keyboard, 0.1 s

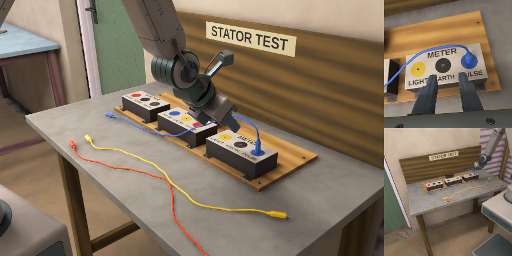R 76 351 768, 49 73 48, 61 11 -79, 27. Base. Camera 491, -1 43 91, 100 2 0

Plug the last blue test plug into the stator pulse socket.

> a18 r9 w10 i1 e2 j2
